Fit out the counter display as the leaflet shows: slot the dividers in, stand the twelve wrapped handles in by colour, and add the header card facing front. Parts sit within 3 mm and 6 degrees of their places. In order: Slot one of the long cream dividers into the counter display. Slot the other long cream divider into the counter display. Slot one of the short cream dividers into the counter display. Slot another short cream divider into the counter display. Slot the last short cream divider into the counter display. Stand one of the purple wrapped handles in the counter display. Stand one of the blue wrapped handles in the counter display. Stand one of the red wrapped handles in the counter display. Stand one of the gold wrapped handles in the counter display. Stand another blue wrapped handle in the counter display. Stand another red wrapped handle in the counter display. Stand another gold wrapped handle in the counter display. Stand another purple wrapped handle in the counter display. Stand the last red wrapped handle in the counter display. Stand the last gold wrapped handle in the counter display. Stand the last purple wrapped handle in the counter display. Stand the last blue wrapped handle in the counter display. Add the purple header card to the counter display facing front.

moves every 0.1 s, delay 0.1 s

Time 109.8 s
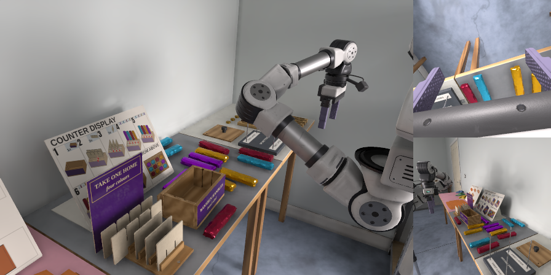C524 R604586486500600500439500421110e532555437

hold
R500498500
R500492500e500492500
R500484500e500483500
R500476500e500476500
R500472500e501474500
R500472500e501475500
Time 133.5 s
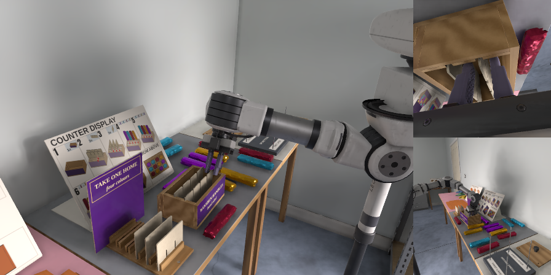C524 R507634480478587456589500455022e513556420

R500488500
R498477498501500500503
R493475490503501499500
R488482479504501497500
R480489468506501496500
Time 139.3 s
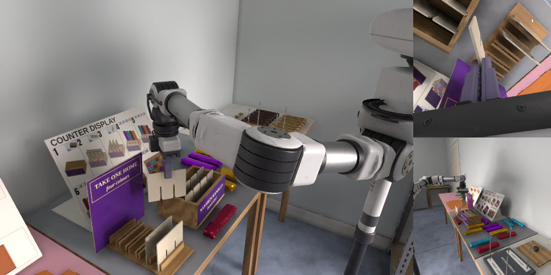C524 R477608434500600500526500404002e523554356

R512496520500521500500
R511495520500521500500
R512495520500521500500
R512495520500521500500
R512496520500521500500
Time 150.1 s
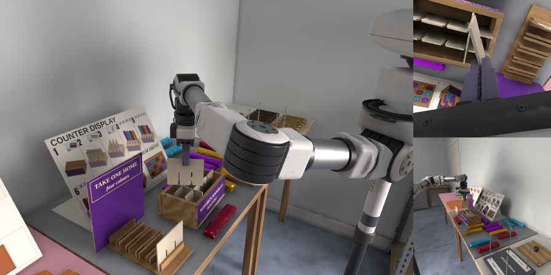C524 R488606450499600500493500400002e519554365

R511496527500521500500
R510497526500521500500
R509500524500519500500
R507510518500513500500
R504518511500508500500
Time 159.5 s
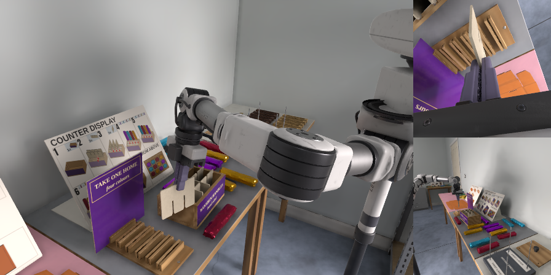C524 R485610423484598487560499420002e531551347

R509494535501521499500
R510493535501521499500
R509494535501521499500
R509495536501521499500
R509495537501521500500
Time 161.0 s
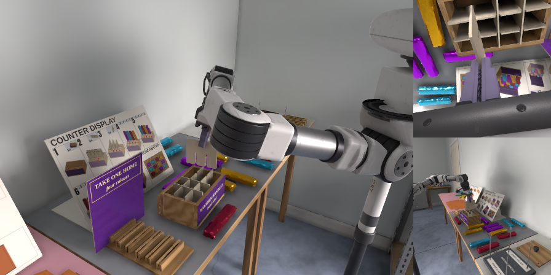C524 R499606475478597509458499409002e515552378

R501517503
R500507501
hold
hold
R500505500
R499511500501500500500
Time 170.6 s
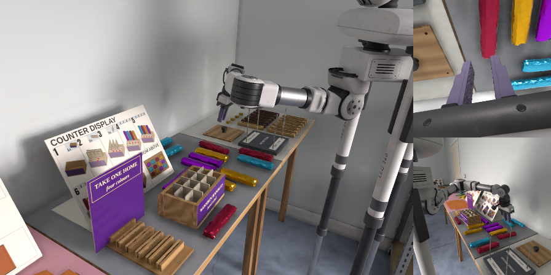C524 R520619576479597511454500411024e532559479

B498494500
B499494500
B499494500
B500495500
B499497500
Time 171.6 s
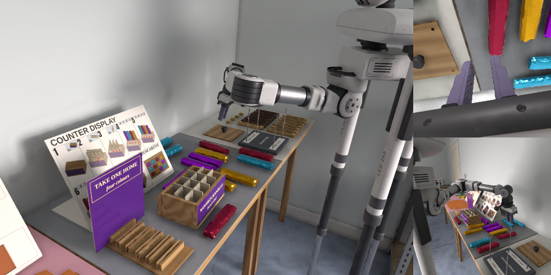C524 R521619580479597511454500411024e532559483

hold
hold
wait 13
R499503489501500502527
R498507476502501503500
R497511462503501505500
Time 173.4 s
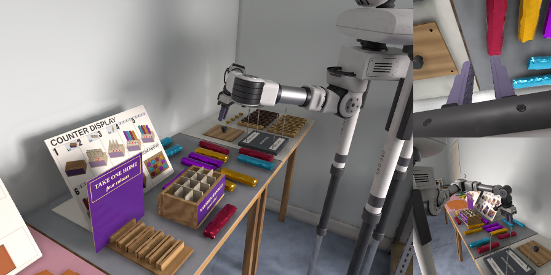C524 R520620576477597513453501412024e534559478

R496513455503501506500
R496514451504501507500
R496513451504501507500
R497513450504501506500e535513447
R497514451503501506500
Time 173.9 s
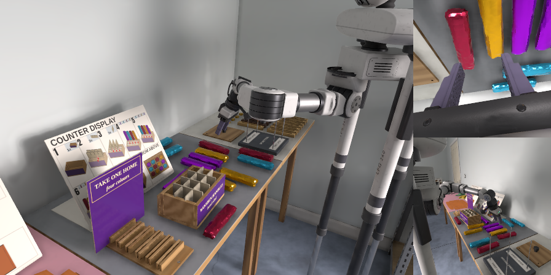C524 R518627552467592519452501413051e547563451

R496514451503501507500
R496514451503501507500
R496513451503501507500
R496513452503501507500e554512461
R497512458503501506500e550512469
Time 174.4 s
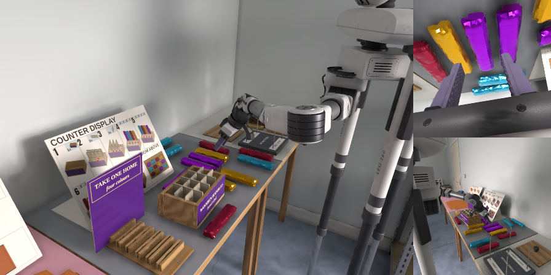C524 R515634527456586525450500413051e571569428

R498509468503501504500e539509477
R499505482
R499502493500500501500
hold
hold
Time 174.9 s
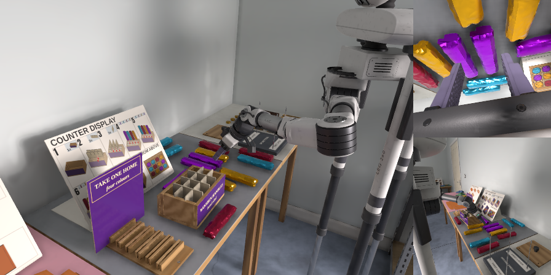C524 R515637518453584528449500414051e582571422

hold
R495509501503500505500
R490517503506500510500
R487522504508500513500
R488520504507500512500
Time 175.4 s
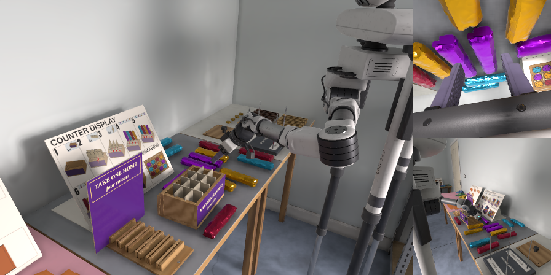C524 R511642519445576533449500414051e586582421

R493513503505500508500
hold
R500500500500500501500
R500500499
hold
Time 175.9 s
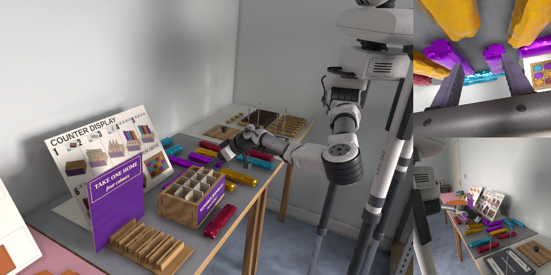C524 R510645520439571536449500414051e589590421

hold
R498492500500497498504
R496486499501493496500
R493487500501487494500
R491495499501484492500
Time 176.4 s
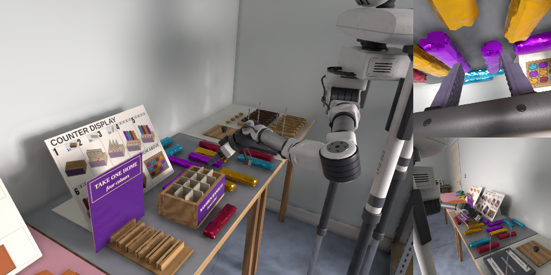C524 R508641520440573531457503410054e586588422

R490498499501482491500
R490499498502481491500
R491498499502481491500
R491499499501482492500e476507516
R491499499501482492500
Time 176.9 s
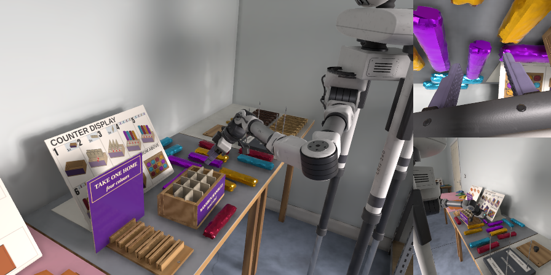C524 R503641519444582514488510401055e574591429

R491499499501481493500
R491498499500481494500
R491498499499481494500
R491498498499480495500
R491498498500480496500
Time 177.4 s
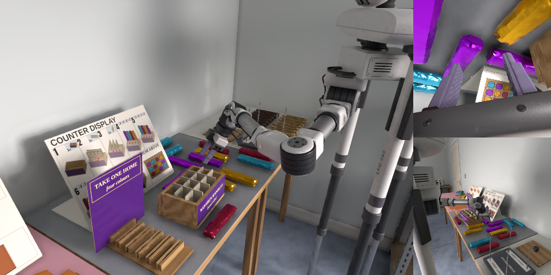C524 R499640519452588497523509403055e563592437

R491498499499480496500e480505519
R491497499499480496500
R491498499499480497500
R491498498498480498500e480490518
R491498498498480498500e478477518
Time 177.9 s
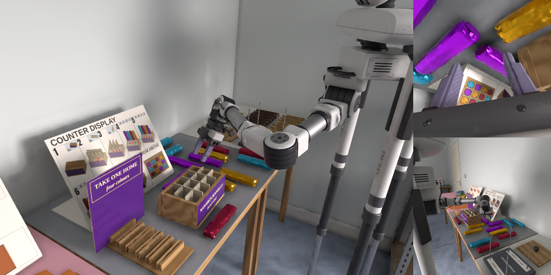C524 R494639518461590480555506417055e553592447

R491496499497480499500e478466516
R491497499497480500500e479463518
R491497499497480500500e480463521
R491497498497480500500e482466523
R492496498496480500500e483469523
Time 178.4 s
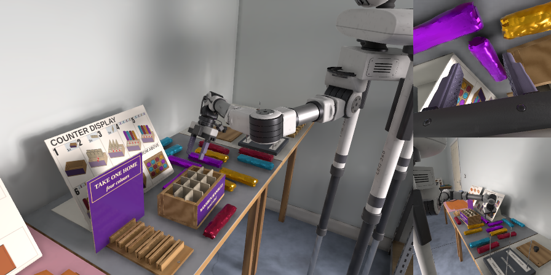C524 R490637518472589464581502441055e543575457

R492497499496480501500
R492497499496482501500
R495498499498488500500
hold
hold
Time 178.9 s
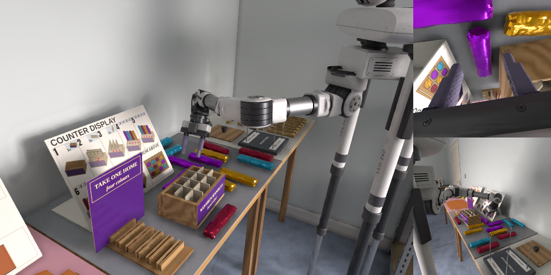C524 R487636517482587454593500463055e538571464

hold
hold
R499505499
R498511497
R497517495500499501500
R497520494
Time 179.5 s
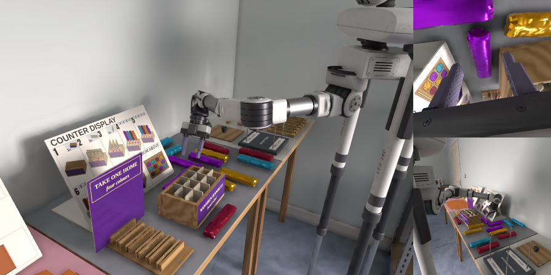C524 R486638517482587454593500463055e538573464

R498518495
R498514496e497489504
R498508498
hold
hold
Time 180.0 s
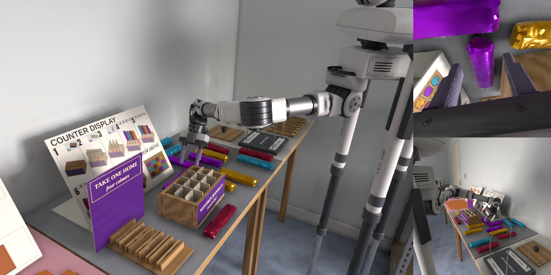C524 R485645515481587454593501464055e538571465

hold
R500507498
R500514496499499499500
R500519495
R499517496
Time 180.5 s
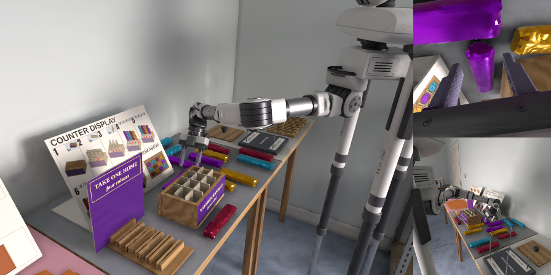C524 R485650514482586453593500464055e538573465

R500511498
R500504499
hold
R500500500500500500496
R500500500
hold
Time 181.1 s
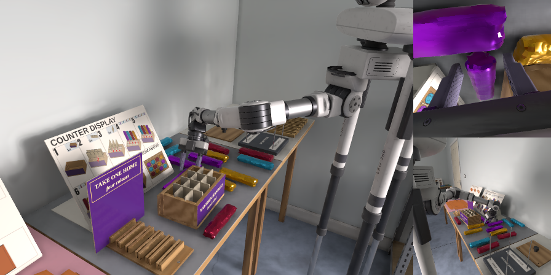C524 R485653513482586453593499464051e538575465

R500500500500500500496
hold
R500500500500500500496
hold
R500500500500500500496
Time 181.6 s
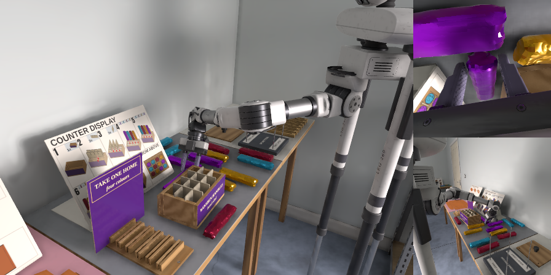C524 R485653513482586453593499464043e538575465

hold
R500500500500500500496
hold
R500500500500500500496
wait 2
R498484499501500501500
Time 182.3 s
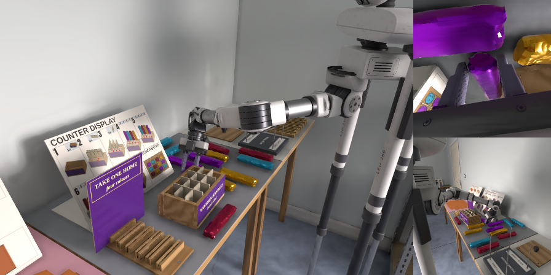C524 R485653513482586453593499464039e538575465

R495467499503498503506
R489453498506496506500
R484450499508494509500
R479446498510492512500e509481486
R477444498511491514500
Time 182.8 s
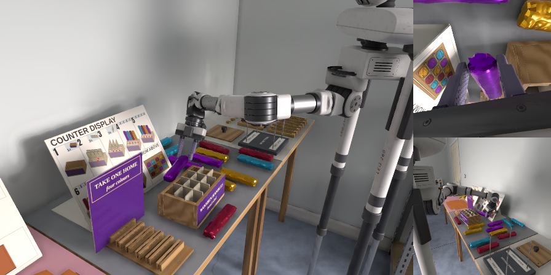C524 R479631513475589461595514472038e541565460

R475443497512491515500
R475443497512491514500
R475443497512491514500
R476444496512491514500
R478448495513491514500
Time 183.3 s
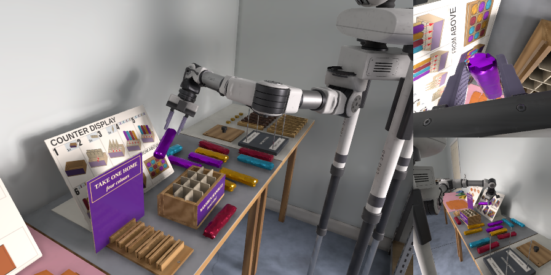C524 R467603511459588475591541493038e546556454

R482453492513491513500e510496488
R489462488514492512500e513501483
R495472483516492510500
R502483479517493509500
R508491476518493507500
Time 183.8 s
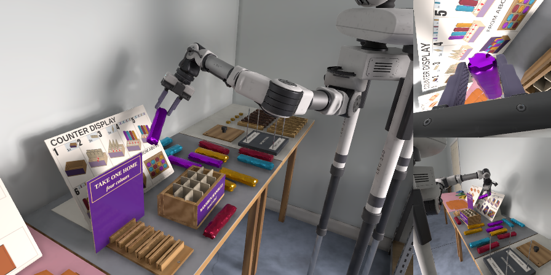C524 R462585505445583491581555519038e554556444

R513498473519493506500
R516501471519494506500
R517503470519494506500
R516503470519494506500
R516502470519494505500
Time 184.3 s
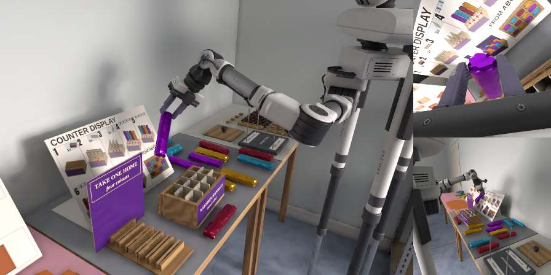C524 R469585490437577511572552546038e571571428

R516502470519494505500
R516501470520494506500
R516502470520494506500
R516501469519494506500
R516501469519494505500
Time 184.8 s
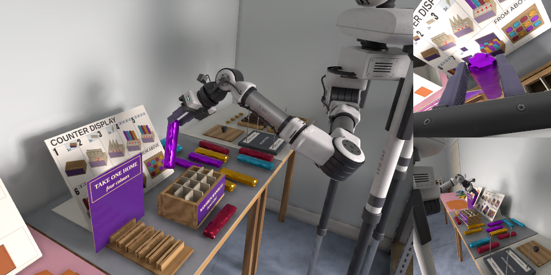C524 R477586475428563529561539569038e591590421

R516501469519494505500
R516501469519494506500
R516501469519494506500
R516501468519494506500
R516501468519494505500
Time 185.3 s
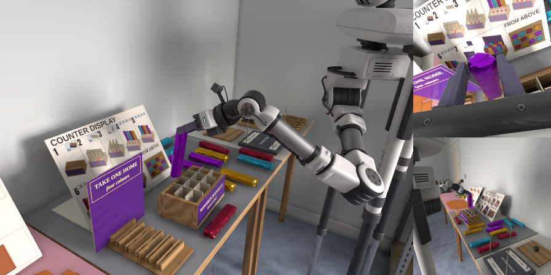C524 R485586459419545539551518584038e608609423

R515501469519494505500
R506506477515496504500
R497511485509498502500
R494509494504500500500
R497504498501500500500
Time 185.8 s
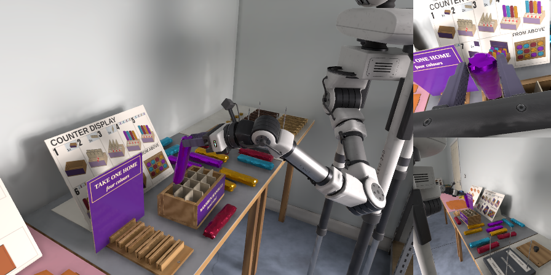C524 R487589448415532542545501589038e613620428

hold
hold
R495504502501500501500
R490509504502500503500
R491514504
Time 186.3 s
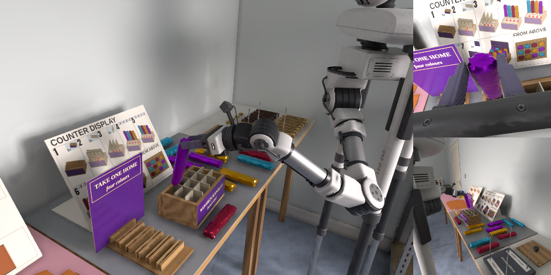C524 R485591449415529543545500589038e612622430

R497516501501500502500
R501512499
R502508499
R503504498
R505502498
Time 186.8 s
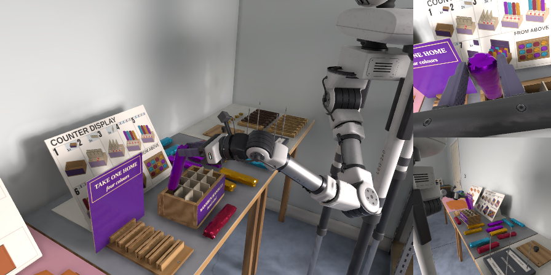C524 R485596449414528543545500589038e613626433

R504501498499500499500
R500501500498500497500
R492504503496500492500
R484508507494500488500
R480515510493500487500
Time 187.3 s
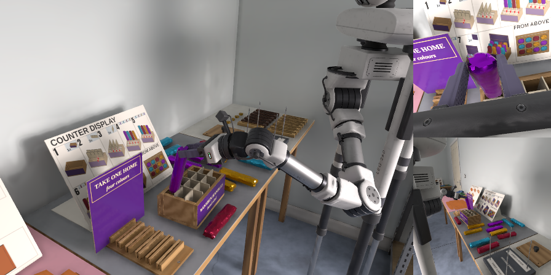C524 R483598450417538542545501589038e611620429

R480518510494499488500
R487514506
R495506502499500497500
hold
hold
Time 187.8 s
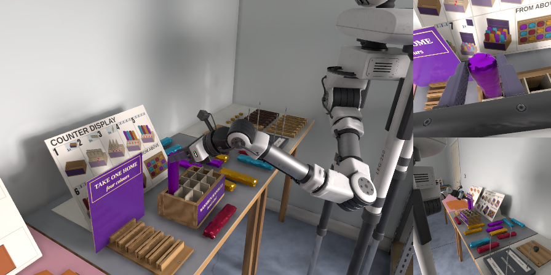C524 R478603452422549539545501589038e605615426

hold
R499513502499500500500
R498527502499500499500
R498531501
R500524500
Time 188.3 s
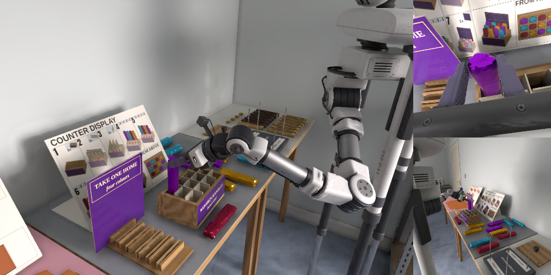C524 R477611453422550539545501589038e606618428

R501513500
hold
hold
hold
R500501499
R500502498
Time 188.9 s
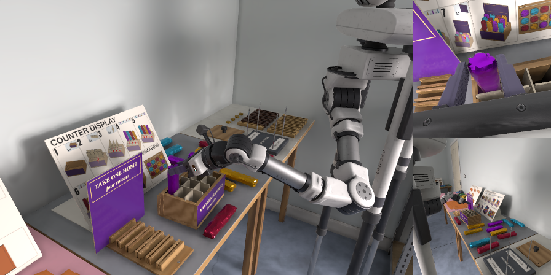C524 R477615453422550538545501589038e607620429

R500503498
R500503499500500500510
R500502500500500500505
R500501500
hold
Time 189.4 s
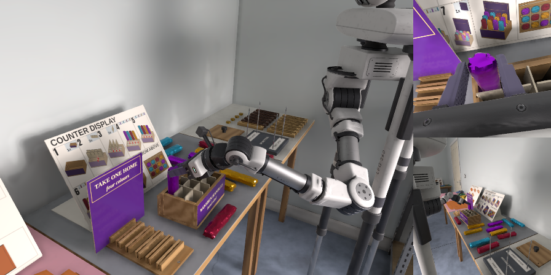C524 R477616452422550539545501589038e607621430

hold
hold
hold
hold
hold
hold
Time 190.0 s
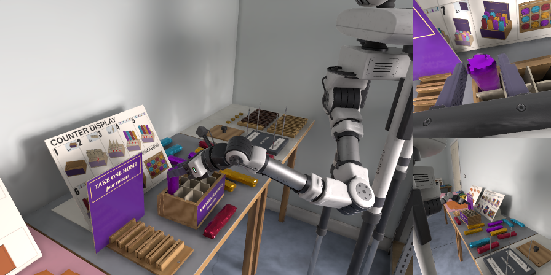C524 R477616452422550539545501589043e607621430

hold
R504491498
R507481496
R510474495
R509476496e501492494
R506485497
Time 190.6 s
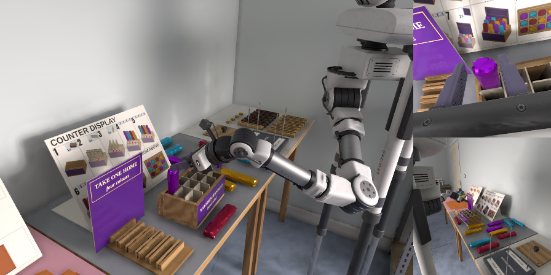C524 R480607451422550538545501589043e608617427

R502494499
hold
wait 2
R501501500 B501500500
R503500499 B503499500
R506500499 B506498501
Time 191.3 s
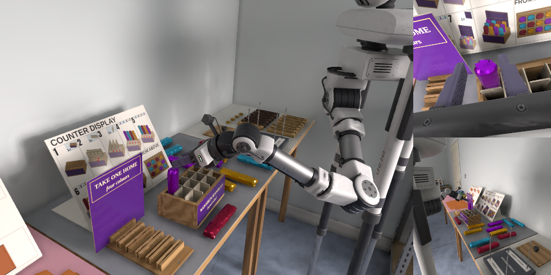C524 R481606450422550539545501589043e608617427

R509500498 B510496501
R512501498 B512496502
R512501497 B514495501
R512500498 B513496502
R511499498 B512496501
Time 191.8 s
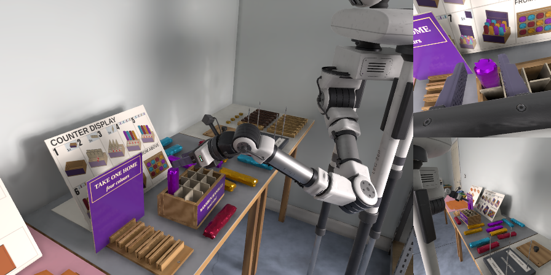C524 R481606450422550538545501590043e607619429

R510500498 B510497501
R507500498 B508497501
hold
R501500500
hold
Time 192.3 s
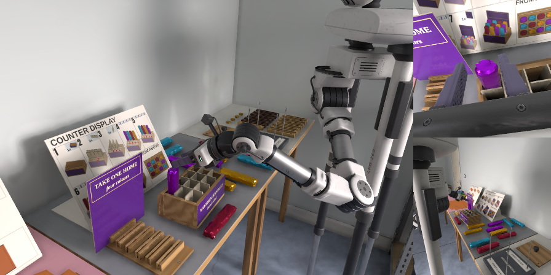C524 R481606450422550538544501590043e607620431

hold
hold
R498503510496502500536
R497505522491503500500
R495507534485505500500
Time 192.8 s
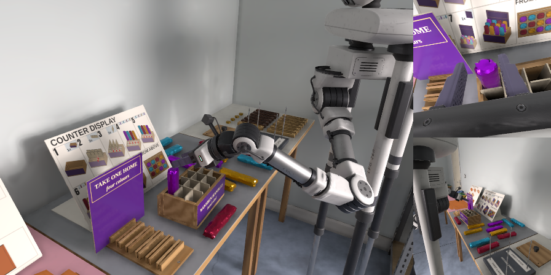C524 R481607453423551537546504589044e606619430

R494508540482506499500
R494510543481507499500
R494510544481507499500
R493510544481506500500
R493509544480506500500
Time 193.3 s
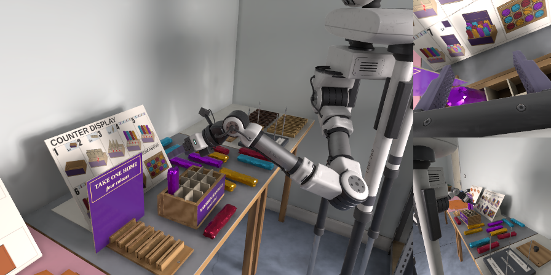C524 R478611473427562528555530578079e597613428

R493510543481507499500
R494509543481507499500
R494510543481507498500
R494509544481508498500
R493510543482509496500
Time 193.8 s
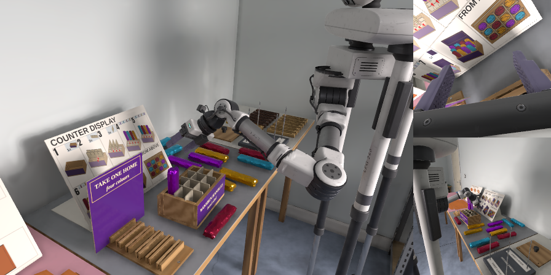C524 R475616495430570513563552557079e577603429

R494510543483509496500
R494510543483509495500
R494510544483509495500
R494509543483509494500
R494509543483510494500
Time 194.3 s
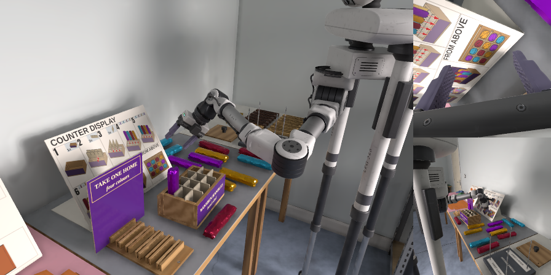C524 R472621517436577501574561528079e552591441

R494509543483510494500
R494509544483510494500e458484544
R494509544483510494500
R494510543484510493500
R494509543485510493500
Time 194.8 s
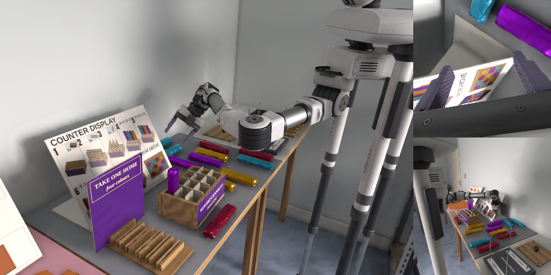C524 R469626539444582488583556497079e532582463

R494509543485510492500
R494509543485511491500
R494509543486511490500
R495509543487511490500
R495509544487511489500e490499559
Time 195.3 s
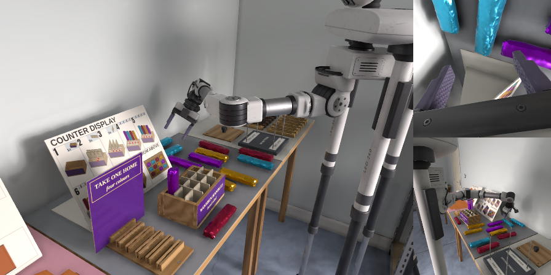C524 R466630561453585475587539469079e521576491

R494509544487511489500
R494509543486511489500
R494508543486511490500
R495508542487510490500
R495507536489509492500
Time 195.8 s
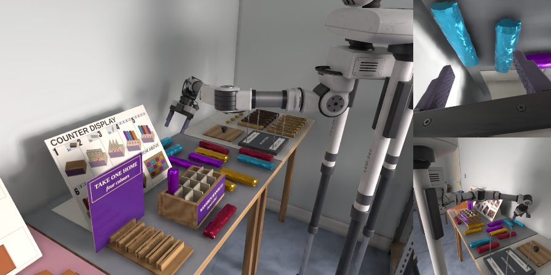C524 R464635583464585463583512446079e521576525

R495506528491507494500
R497503515495504497500
R499501506
hold
hold
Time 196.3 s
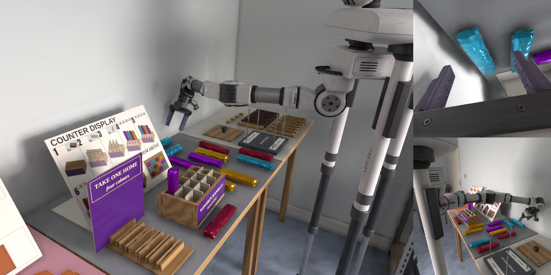C524 R463637593467584457579500439079e526577539

hold
R496508497496501503500
R493517494491502507500
R492523493488503509500
R492521493489502509500
